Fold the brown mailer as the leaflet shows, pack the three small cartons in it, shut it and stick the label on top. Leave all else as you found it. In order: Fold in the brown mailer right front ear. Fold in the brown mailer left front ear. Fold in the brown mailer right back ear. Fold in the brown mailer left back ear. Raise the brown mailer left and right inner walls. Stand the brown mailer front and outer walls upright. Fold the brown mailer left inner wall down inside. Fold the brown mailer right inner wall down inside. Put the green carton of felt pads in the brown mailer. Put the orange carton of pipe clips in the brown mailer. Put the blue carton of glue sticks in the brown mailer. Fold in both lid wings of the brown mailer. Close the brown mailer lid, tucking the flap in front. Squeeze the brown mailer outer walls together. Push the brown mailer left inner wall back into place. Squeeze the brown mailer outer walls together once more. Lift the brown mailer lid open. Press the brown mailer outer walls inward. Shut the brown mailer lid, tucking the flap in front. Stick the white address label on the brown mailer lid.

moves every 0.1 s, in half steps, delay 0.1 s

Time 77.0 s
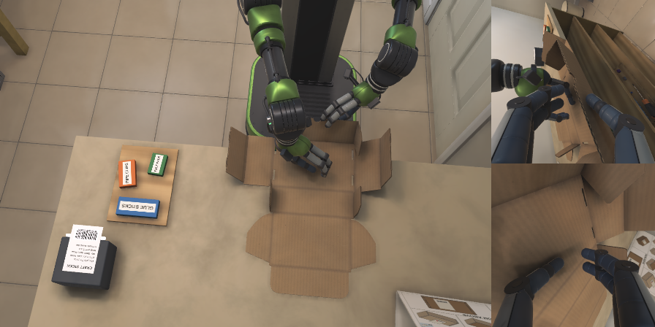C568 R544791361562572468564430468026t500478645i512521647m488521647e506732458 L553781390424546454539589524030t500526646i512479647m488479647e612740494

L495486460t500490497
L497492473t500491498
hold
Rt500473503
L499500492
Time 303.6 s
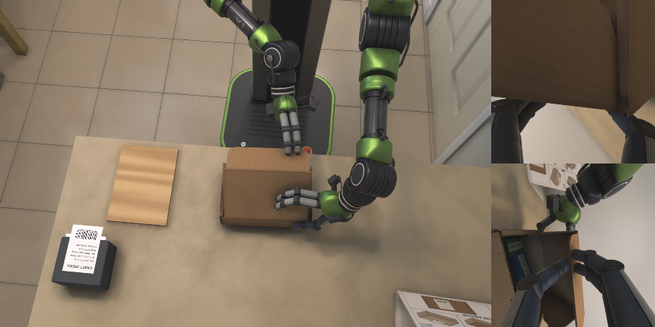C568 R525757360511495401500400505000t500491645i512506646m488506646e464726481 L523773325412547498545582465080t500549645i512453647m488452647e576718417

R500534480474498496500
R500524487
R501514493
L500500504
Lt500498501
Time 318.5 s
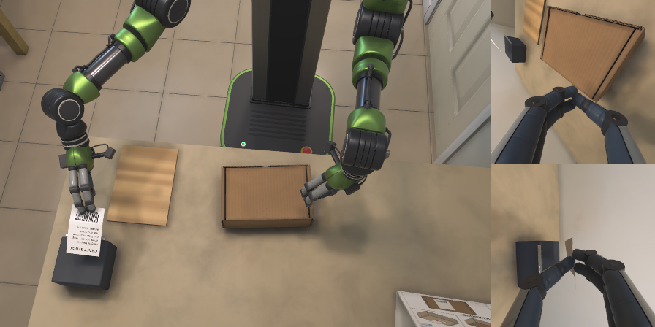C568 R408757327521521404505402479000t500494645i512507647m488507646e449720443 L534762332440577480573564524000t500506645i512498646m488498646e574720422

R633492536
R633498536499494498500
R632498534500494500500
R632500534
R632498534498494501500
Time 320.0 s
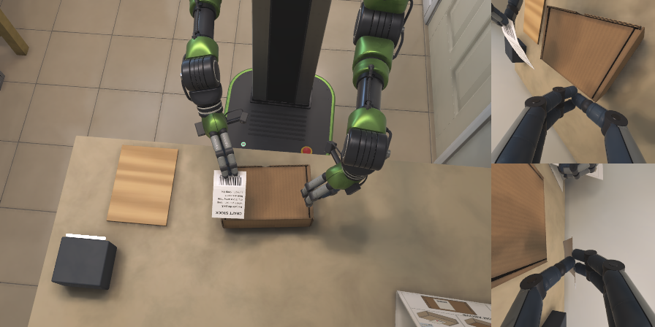C568 R490756347529521407507402480000t500494645i512507647m488507646e472727482 L534762332440577480573564524000t500506645i512498646m488498646e574720422

R590500525500496500500
R558500517
hold
hold
Rt500510496i500491496m500491496
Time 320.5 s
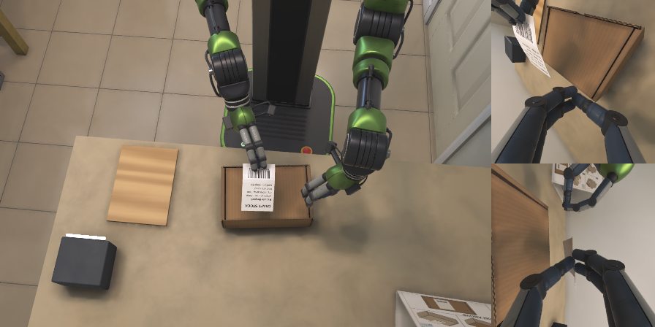C568 R504756351531521407507402480000t500494645i512507647m488507646e470726484 L534762331440577480573564524000t500506645i512498646m488498646e574720422

hold
hold
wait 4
R499518498503500501500 L477504504
R499536494509500500500 L452512506
R500554496520500500500 L425520508
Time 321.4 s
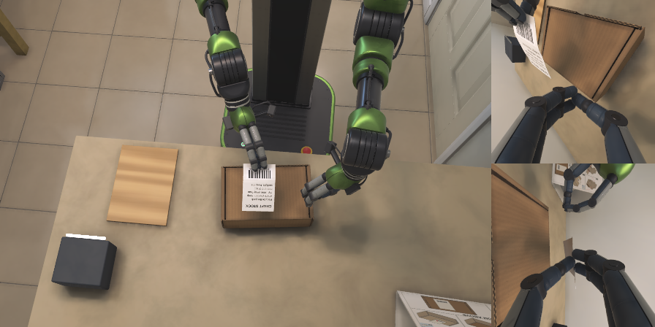C568 R504757351531522407507402479000t500494646i512507647m488507646e470726483 L533762332440577480573564524000t500506645i512498646m488498646e573720422

R499558498529500500500 L407526507
R500556504538500501500 L402528507
R500546509542500501500 L406528505
R501536513542500501500 L419524506
R501528513538500501500 L434522506
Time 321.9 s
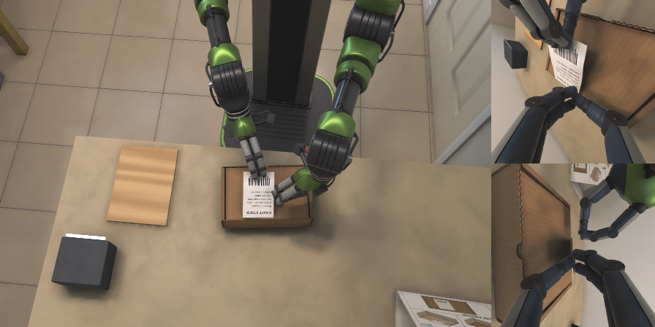C568 R504768351531540414507408461000t500494646i512507647m488507646e471727477 L516767333440577480574563524000t500506645i512498646m488498646e568719420

R501516508524500500500 L458528504
R501508506513500500500 L479538503
L495544502
L499542503
L501536502
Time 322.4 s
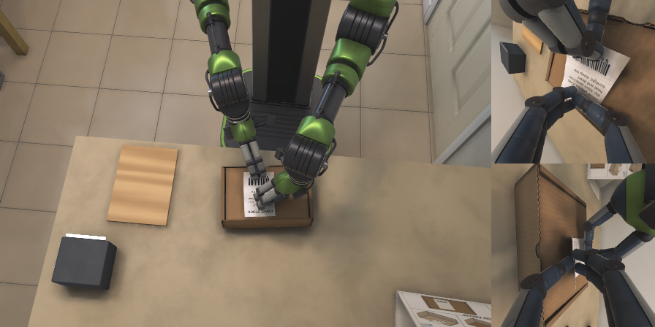C568 R504772352531554422507416446000t500494646i512507647m488507646e472727472 L507774333440577480573563524000t500506645i512498646m488498646e564717419

L501530502
Lt500497499i500506497m500506497
Lt500501501i500507498m500507498
L498522501i500507498m500506498
hold
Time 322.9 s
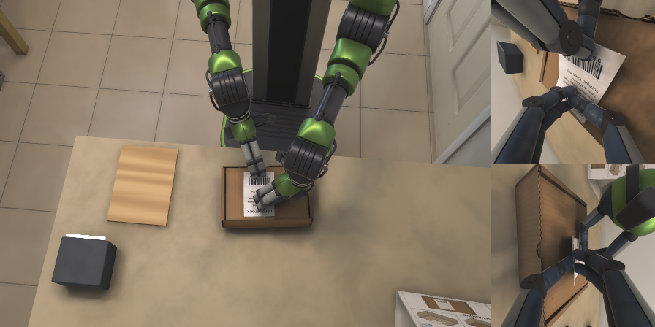C568 R504772352531554422507417445000t500494646i512507647m488507646e472727471 L507777333439577479573564523000t500501642i512495646m488496646e564717418

hold
R501498497513500500500t500507496i500493497m500494497
R501496493527500501500t500503499i500498499m500498499
R502494490538500501500t500499500i500501500m500501500
R501494488542500501500t500498500i500502500m500502500
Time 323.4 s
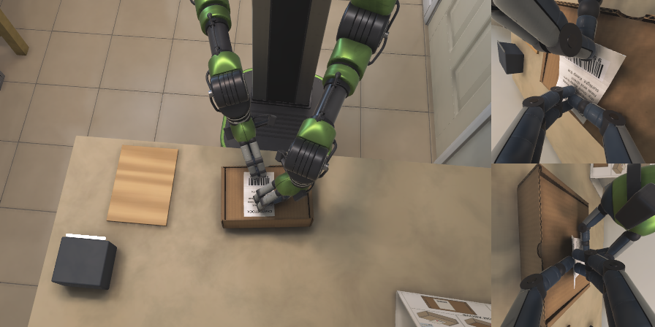C568 R504772352530559425507420441000t500494646i512507647m488507646e473727468 L507777333439576479573565523000t500501642i512495647m488496647e564717418

R503496488544500500500t500496500i500503500m500503500 L499522503502500499500
R502498486544500500500t500495500i500505500m500505500
R501502488542500501500t500488500i500508500m500509501 L497520503
R499504494540500501500t500488499m500506500
R499504503531500501500t500490499m500504500
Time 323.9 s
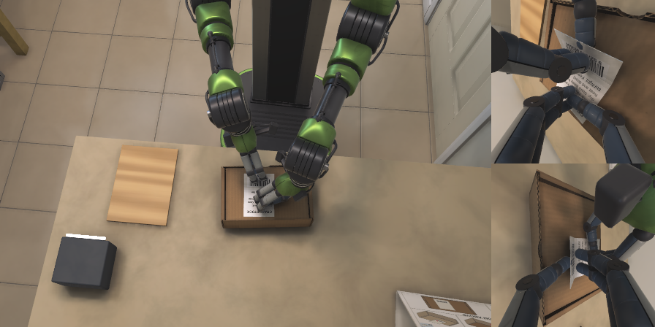C568 R504772350530578446507441419008t500487646i512513647m488513646e475725451 L507777333439576479573565523000t500500642i512495647m488495647e564717419

R500502513522500499500
R499498527
R498496538504500498500
R498492549497500499500t500497500
R497490552496500500500
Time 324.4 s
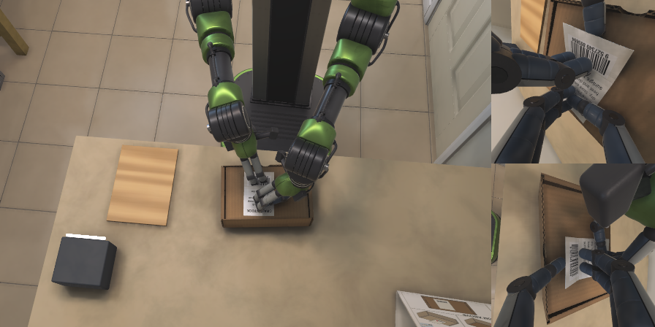C568 R505773352530585457507453412018t500481645i512517647m488516646e476723446 L507778333438576479572565523000t500500641i512495647m488494647e564717419

R499490536t500501500
Rt500504500
hold
hold
hold
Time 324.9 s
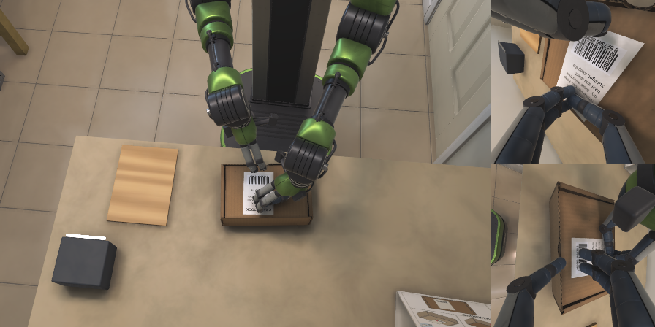C568 R504772359530584455507451413018t500481645i512517647m488516646e475725453 L507777333438576479572565523000t500500641i512495647m488494647e564717419

hold
hold
hold
R499502498
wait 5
R485492520496500500500 L497512508
R467486539491502500500 L493506514
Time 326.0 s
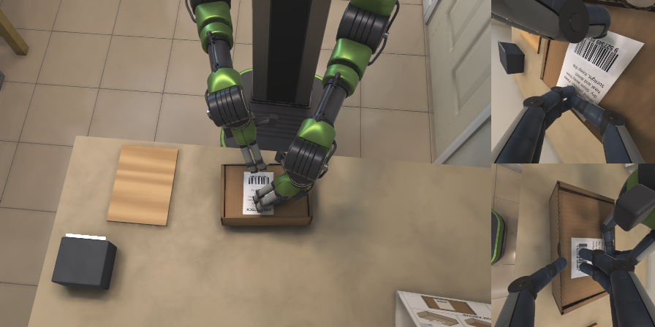C568 R504772359530584455507451413017t500482645i512517647m488516646e475725453 L507777333438576479572565523000t500500642i512495647m488494647e564717419

R437482546487500501500 L484506523
R411478541483500506500 L475506533
R390478528477500508500 L469506547
R380480517474500510500 L467508559
R376482508469500510500 L475508571
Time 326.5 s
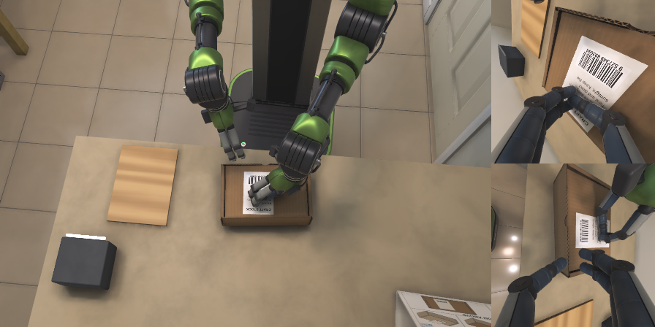C568 R488768366528579446508442419017t500482645i512517647m488516646e472727466 L503777337439577479573564524000t500501642i512496647m488496647e564718421

R375484506467500510500 L488508580i500504498m500504498
R379484504466500511500 L508508580i500505498m500506498
R387486503468500512500 L523508571i500504498m500504498
R401488505472502511500 L538506535
R418490502476502509500 L541506494i500505498m500506498
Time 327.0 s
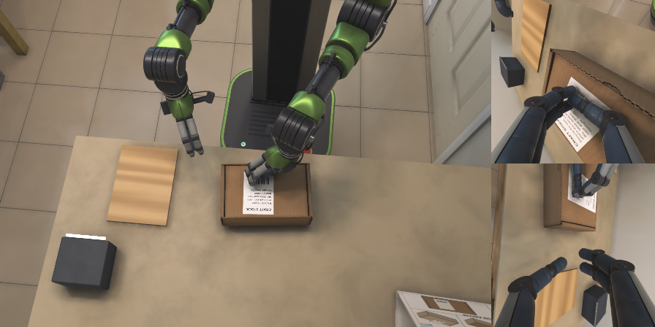C568 R463765366524567429513426434017t500482645i512517647m488516646e473727476 L502778351439577479573564524000t500501642i512496647m488496647e567723432

R435492503481502506500 L533504456m500505498
R450494501486502504500 L521502431t500501501
R469496499491500504500 L511502418t500502501m500506498
L504502417
L490504425
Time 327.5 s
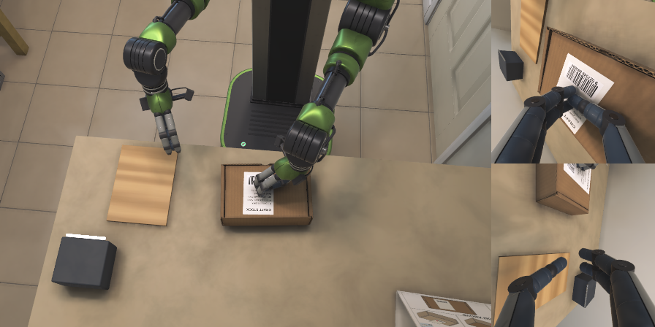C568 R451763366521559422516419443017t500482645i512517647m488516646e475727479 L507777341439576480573564524000t500501642i512496647m488496647e567721427

L479504439
L467504462
L461502482
L469488494
L480474500
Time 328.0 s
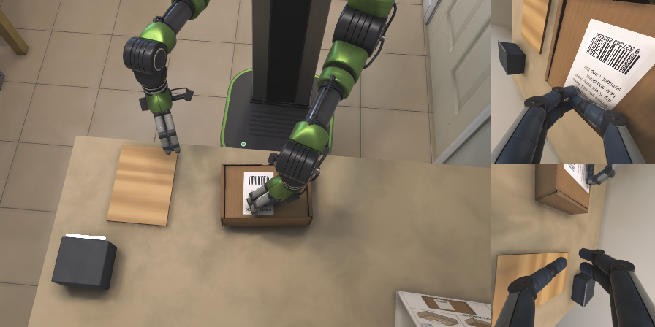C568 R451763366521559422516419444017t500482645i512517647m488516646e475727479 L501777331439577480573564524000t500503643i512497646m488497647e561715415

L495474502m500504498
L499480503t500498499i500504498
Lt500497499m500504497
Lt500496498i500505497m500505497
Lt500495498i500506497m500506497
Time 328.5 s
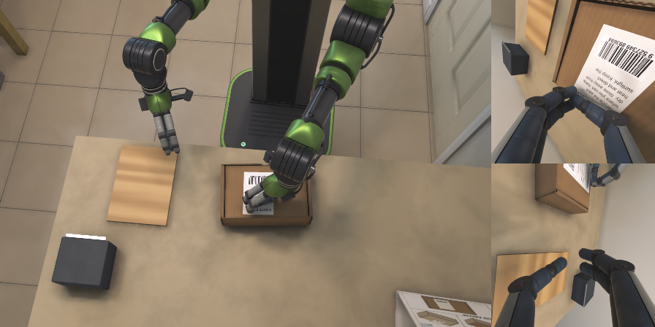C568 R451763366521559422516419444017t500482645i512517647m488516646e475727479 L500773331439577480573564524000t500503643i512497646m488498646e561715415

Li500507497m500506497
Lt500501501i500502499m500502499
Lt500502501i500501499m500501499
R502498504 Lt500503501i500500499m500500499
R502498505
hold
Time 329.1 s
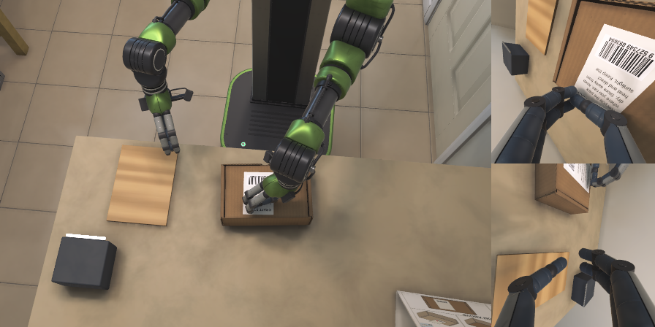C568 R451763366521559422516419444017t500482645i512517647m488516646e475727479 L500773331439577480573564524000t500504643i512497646m488497646e561715415

Li500501500m500501500
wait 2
Rt500491500i500509499m500509500 L511478504t500504501i500499500m500499500
Rt500489500i500511499m500511500 L524454509t500512502i500489501m500489501
Rt500490501 L544430515t500519502i500484500m500483500
Ri500505500 L562422525t500521501i500477500m500477500
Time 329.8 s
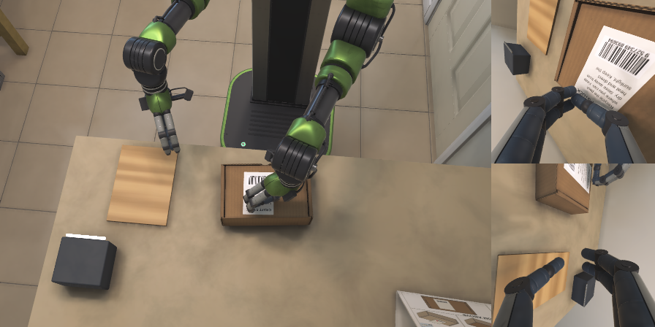C568 R451763366521559422516419444030t500476645i512523646m488522646e475727480 L501771331439577480573564524000t500508644i512495646m488495647e561716416

L584432539i500483500m500483500
L599450554
L610464564
L615472569
L614476567498502501500
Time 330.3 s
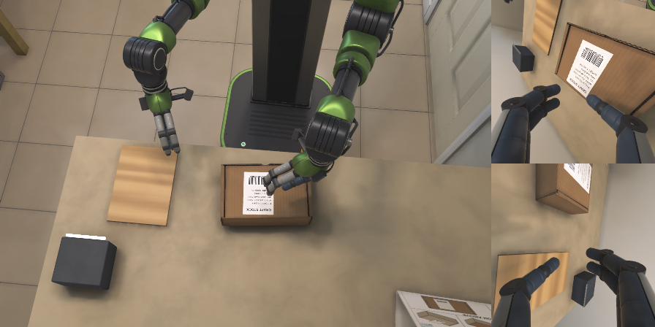C568 R451763367521559422516419444039t500471646i512527646m488527646e475727480 L518758339439577479573564524039t500529645i512473647m488473647e570721426

L609478565496502502500
L596482557495502502500
L580484550495500502500
L564488539
L549490530496500500500
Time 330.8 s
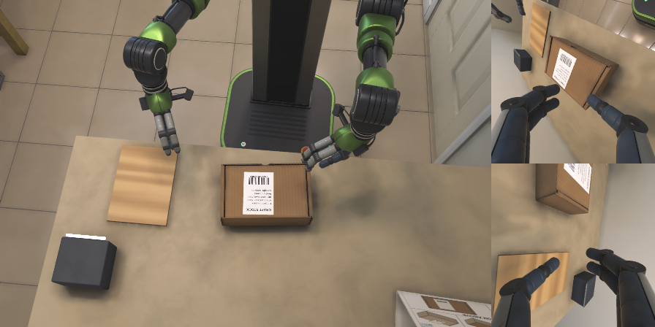C568 R451763367521559422516419444039t500471646i512527646m488527646e475727479 L540754351438575478572566521040t500529645i512472647m488472647e578726441

L531494519
hold
hold
L501498502
hold
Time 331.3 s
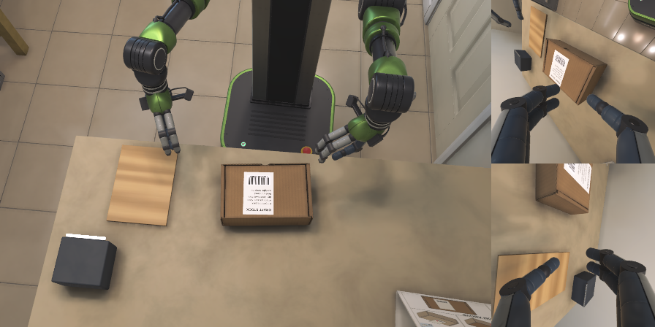C568 R451763367521559422516419444039t500471646i512527646m488527646e475727479 L546752355438575476572566520040t500529645i512472647m488472647e580726446

hold
hold
hold
hold
hold
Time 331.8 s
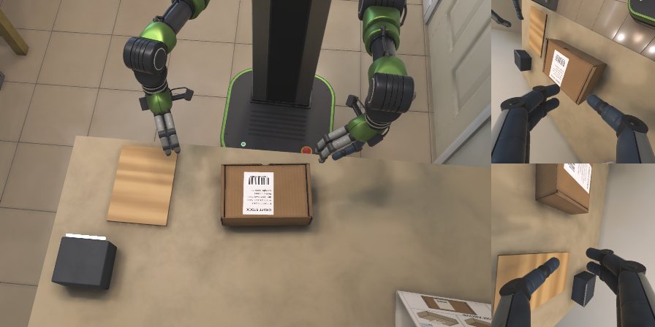C568 R451763367521559422516419444039t500471646i512527646m488527646e475727479 L546752355438575476572566520040t500529645i512472647m488472647e580726446

hold
hold
hold
hold
hold
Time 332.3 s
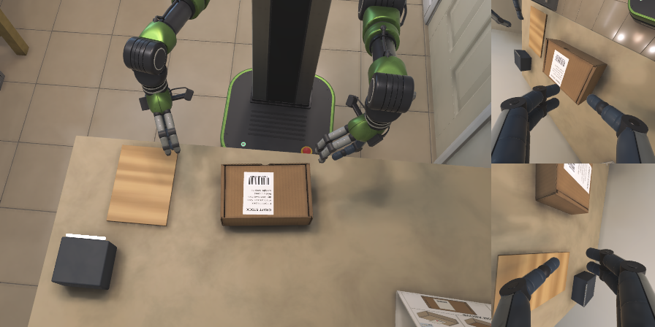C568 R451763367521559422516419444039t500471646i512527646m488527646e475727479 L546752355438575476572566520040t500529645i512472647m488472647e580726446

done
